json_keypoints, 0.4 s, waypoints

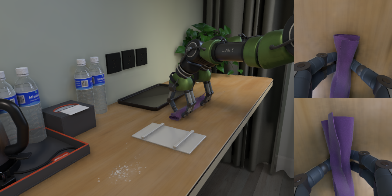R 471 -73 767, -1 0 -100, -100 2 1, 21, tips 0 -21 145, 12 17 147, -12 17 147. L 477 82 767, -1 0 -100, 100 -1 -1, 18, tips 0 18 146, 12 -17 146, -12 -17 147. Base. Camera 96 793 1077, 58 -76 -30, -80 -59 -4
{"right": {"points": [471.7, -73.7, 886.9, 491.4, -73.7, 766.8, 450.7, -73.0, 767.0], "thumb": [0.0, -21.2, 145.4], "index": [11.5, 16.6, 146.5], "middle": [-11.5, 16.7, 146.7]}, "left": {"points": [477.9, 81.9, 887.4, 496.1, 81.3, 767.3, 458.0, 81.7, 767.5], "thumb": [0.0, 18.4, 145.9], "index": [11.5, -16.7, 146.5], "middle": [-11.5, -17.0, 146.7]}, "base": [0.0, 0.0, 0.000]}

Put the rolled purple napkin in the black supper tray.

{"right": {"points": [469.7, -74.2, 884.7, 479.5, -73.9, 764.7, 459.5, -73.7, 764.7], "thumb": [0.0, -13.7, 145.4], "index": [11.5, 8.9, 146.6], "middle": [-11.5, 9.0, 146.8]}, "left": {"points": [476.9, 82.0, 886.0, 486.3, 81.8, 765.9, 465.8, 82.0, 766.0], "thumb": [0.0, 9.6, 145.3], "index": [11.5, -8.8, 146.8], "middle": [-11.5, -9.4, 147.1]}, "base": [0.1, 0.3, 0.000]}
